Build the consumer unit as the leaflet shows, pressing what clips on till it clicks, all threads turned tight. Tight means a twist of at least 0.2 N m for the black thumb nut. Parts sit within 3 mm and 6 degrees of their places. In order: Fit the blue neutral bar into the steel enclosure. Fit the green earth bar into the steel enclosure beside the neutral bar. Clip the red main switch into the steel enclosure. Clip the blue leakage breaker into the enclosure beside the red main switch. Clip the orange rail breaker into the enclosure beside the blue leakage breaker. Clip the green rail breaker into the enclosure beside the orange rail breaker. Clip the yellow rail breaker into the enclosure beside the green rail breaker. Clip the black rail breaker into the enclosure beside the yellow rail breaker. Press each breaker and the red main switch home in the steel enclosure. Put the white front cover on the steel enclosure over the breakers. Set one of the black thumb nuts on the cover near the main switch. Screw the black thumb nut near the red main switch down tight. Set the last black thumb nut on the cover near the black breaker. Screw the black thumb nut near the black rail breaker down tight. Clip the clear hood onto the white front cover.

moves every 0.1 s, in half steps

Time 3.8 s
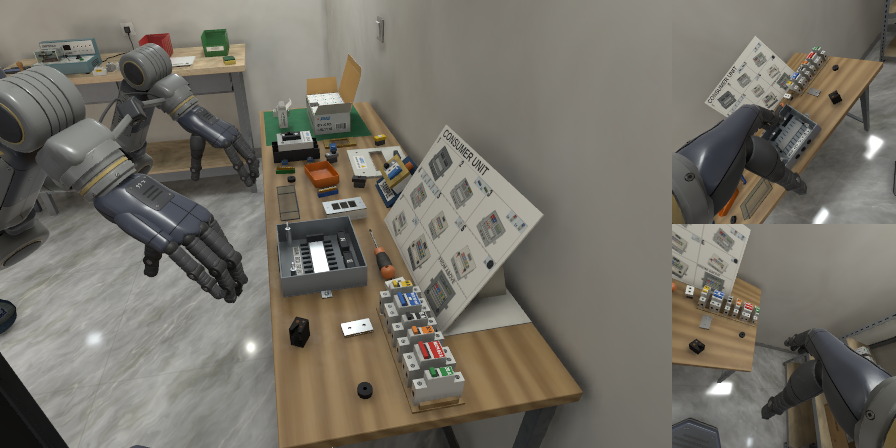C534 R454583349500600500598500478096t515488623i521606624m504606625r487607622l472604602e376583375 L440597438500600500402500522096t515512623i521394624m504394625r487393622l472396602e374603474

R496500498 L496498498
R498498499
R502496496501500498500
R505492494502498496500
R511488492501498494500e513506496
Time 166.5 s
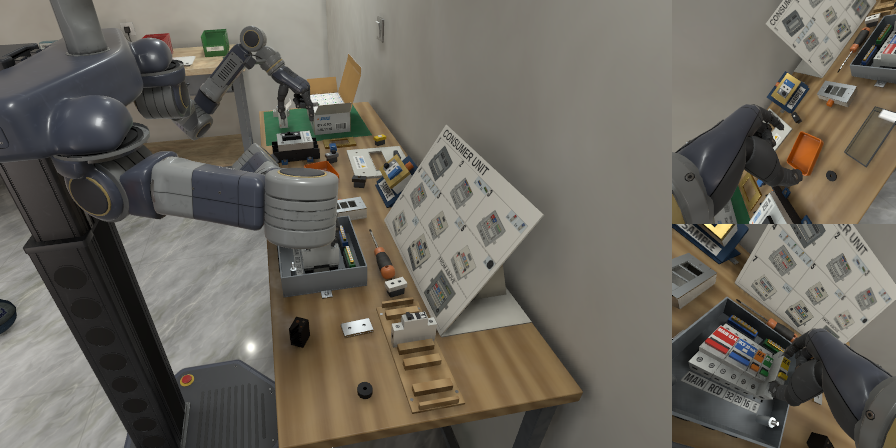C534 R486641440500600499599500515025t516520624i516574625m506545563r490543556l478542551e486570365 L468608553500600500403500526049t515497624i515409626m506456574r490460566l479461560e389609557

R497518500
R497518500
R497516500
R499512498
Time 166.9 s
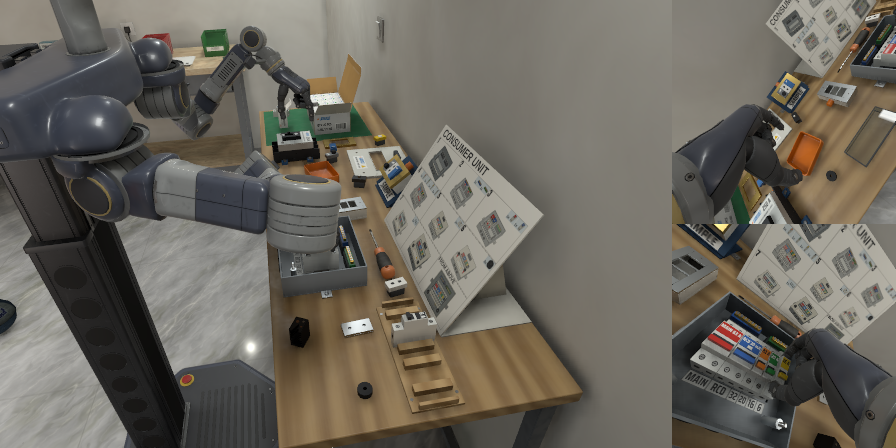C534 R486645440500600499599500515025t516520624i516574625m506545563r490543556l478542551e487573366 L468608553500600500403500526049t515497624i515409626m506456574r490460566l479461560e389609557

R499508498
R499506498e501496507
R499504498e501494507
Re500498500
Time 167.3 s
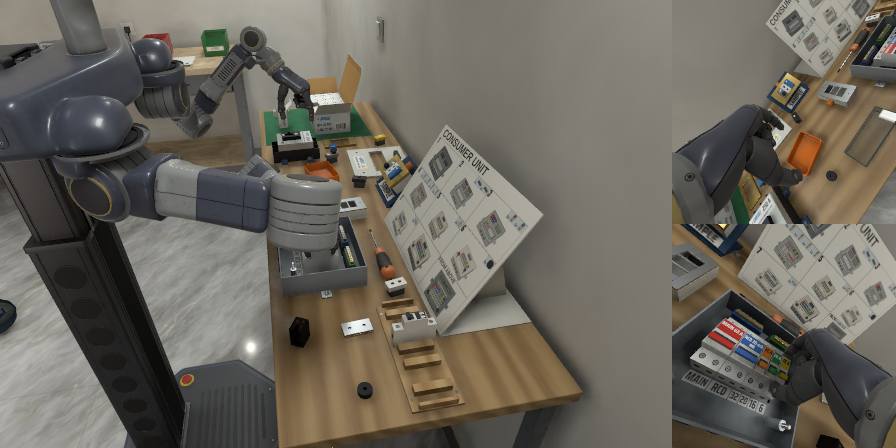C534 R486646441500600499599500515025t516520624i516574625m506545563r490543556l478542551e487573367 L468608553500600500403500526049t515497624i515409626m506456574r490460566l479461560e389609557

hold
hold
R499506498
R499514498
R497520497
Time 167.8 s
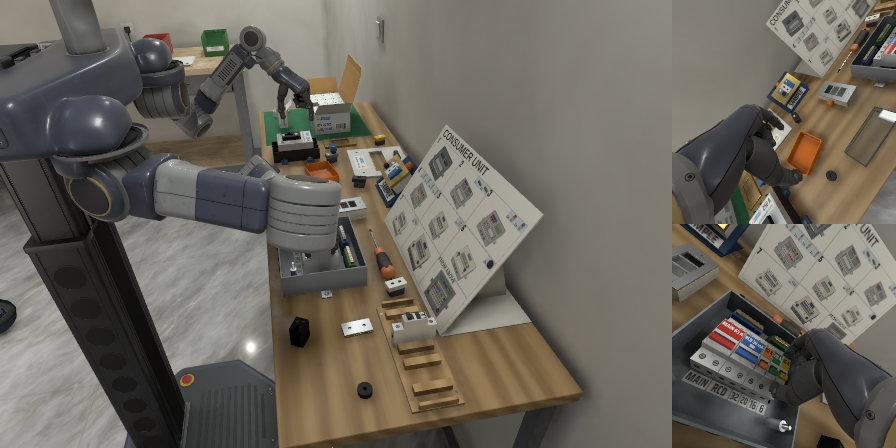C534 R486646441501600500599499515025t515519624i516573625m506545563r490543556l478542551e487574366 L468608553500600500403500526049t515497624i515409626m506456574r490460566l479461560e389609557

R499526496t502522495
R499530496
R499536496
hold
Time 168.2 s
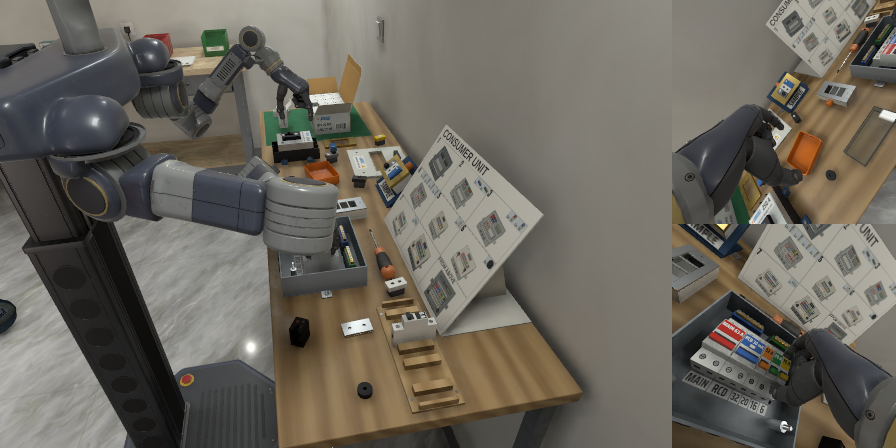C534 R487647441501600501599499515025t515519624i515573625m506545563r490543556l478542551e487574366 L467608553500600500403500526049t515497624i515409626m506456574r490460566l479461560e389609557

hold
hold
R496524495
R496512495
R496502495
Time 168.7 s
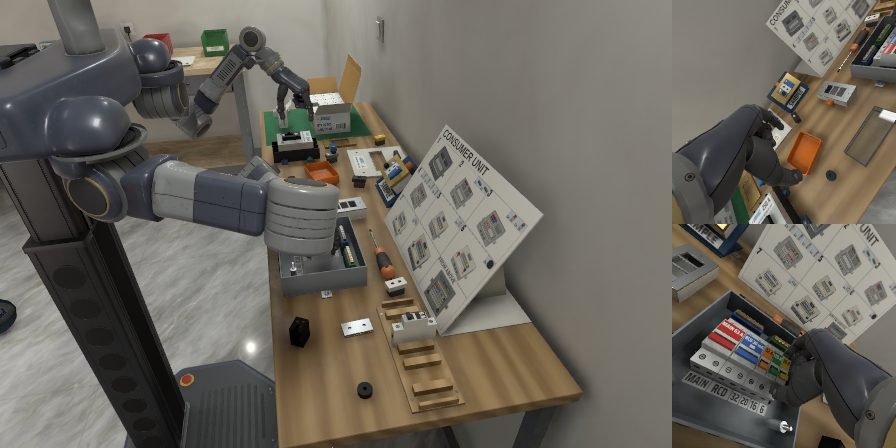C534 R487647441500600500599500515025t515519624i516573625m506545563r490543556l478542551e487574366 L468608553500600500403500526049t515497624i515409626m506456574r490460566l479461560e389609557

R496494495
R496492495
Re500492503
hold
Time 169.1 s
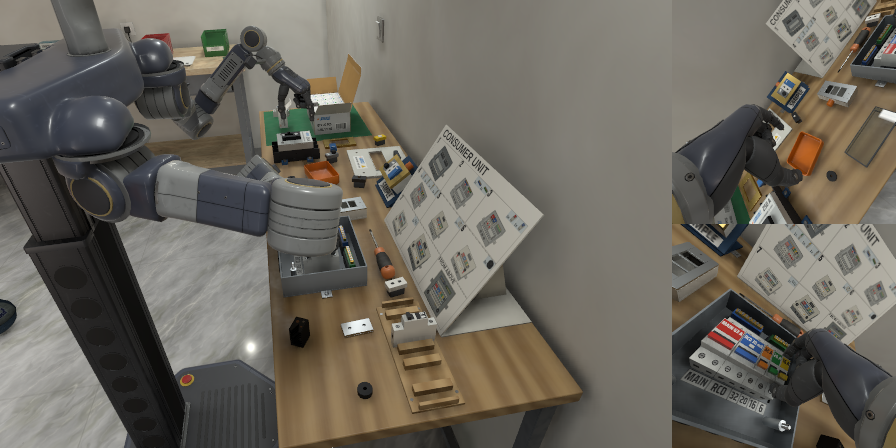C534 R486646441500600499599500515025t516519624i516574625m506545563r490543556l478542551e487574366 L468608554500600500403500526049t515497624i515409626m506456574r490460566l479461560e389609557

hold
R499494498t501516497i501483496
Rt500505499i500494499
Rt500499500i500501500
Rt500498500i500502500
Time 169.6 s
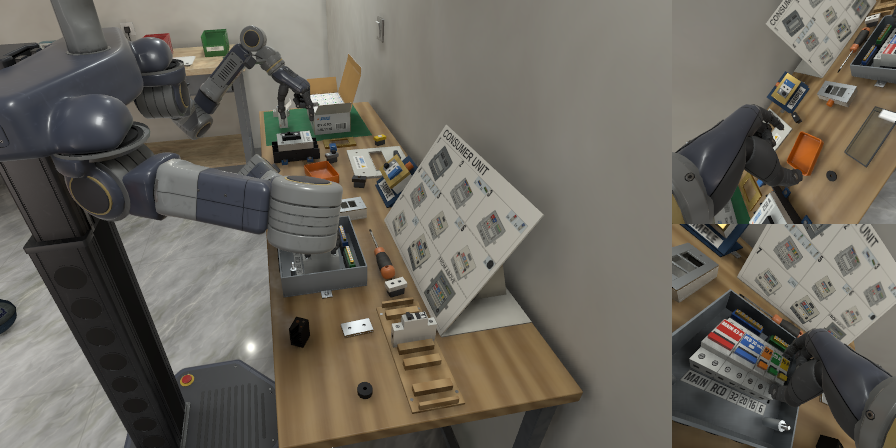C534 R487646441500600499599500515028t515517624i516575626m506545563r490543556l478542551e487574366 L468608553500600500403500526049t515497624i515409626m506456574r490460566l479461560e388609557

Rt500498500i500503500
Rt500497500i500504500
Rt500494500i500507500m500499505r500498504l501498503
Rm500498507l500499503
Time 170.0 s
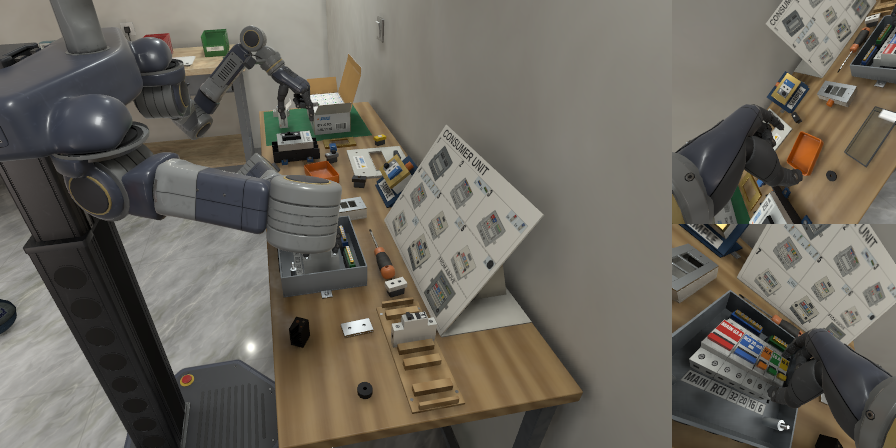C534 R487646441500600499599500515035t515513624i516581626m506544566r490542558l478541553e487573366 L468608553500600500403500526049t515497624i515409626m506456574r490460566l479461560e388609557

Ri499503500m500499507r500498506l500498505
Rm500500506l500499503
Rr500500504l500500503
Rm500501503r500500502l501500502
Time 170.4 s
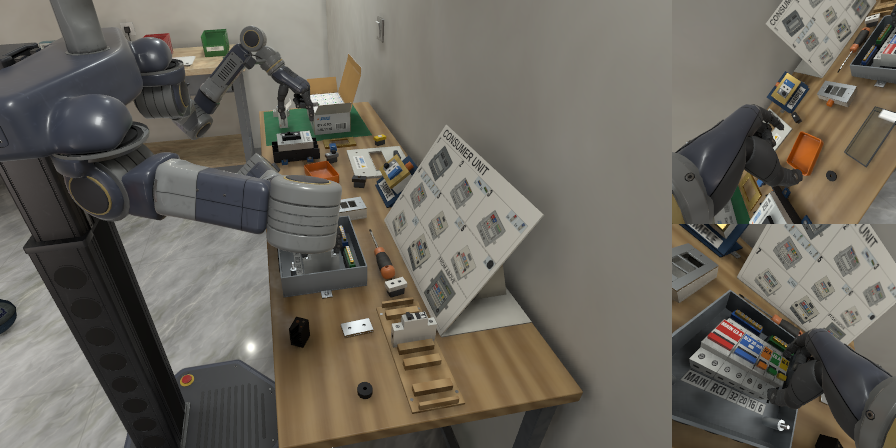C534 R486646441500600499599500515037t515511624i515583626m506543573r490541563l478540557e487573366 L468608553500600500403500526049t515497624i515409626m506456574r490460566l479461560e388609557

Rr500500502
Rm500500501r500500502l501500501
Rl500500501
R497496497t500499500i500502500l500500501
R497476497
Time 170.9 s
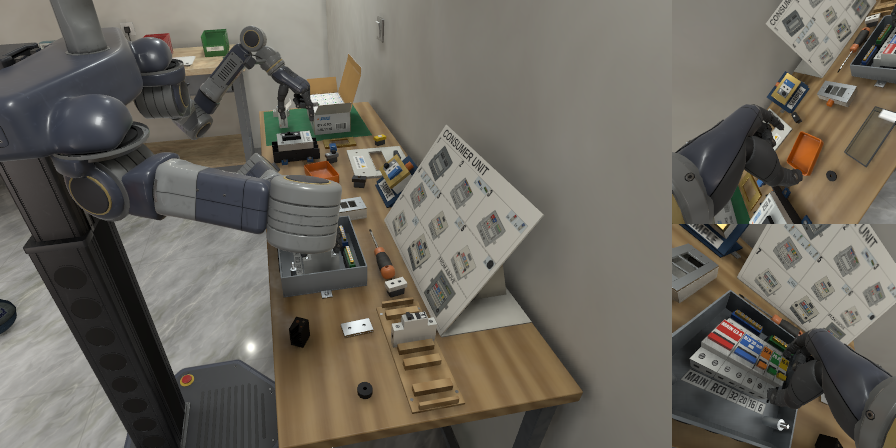C534 R486645440500600499599500515039t515510624i515584626m506544574r490541565l478539559e487573366 L468608553500600500403500526049t515497624i515409626m506456574r490460566l479461560e388609557

R502454496i500501500e498470491 Le501500502
R510438484e489454472
R522434468
R541452446
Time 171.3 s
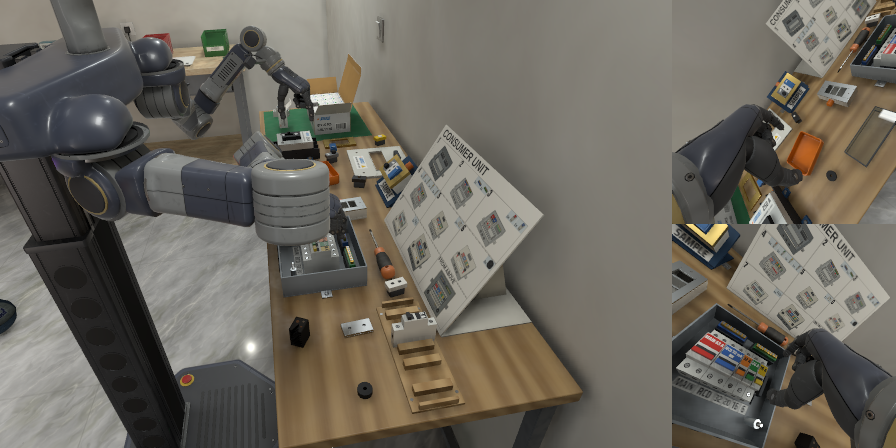C534 R490632436500600499599500515039t515510624i515584626m506543574r490541566l478539559e484565360 L468608554500600500403500526049t515497624i515409626m506456574r490460566l479461560e388609557

R554474428e445472405
R563488417e435478409
R566496414e431486417
R567500416e433490428
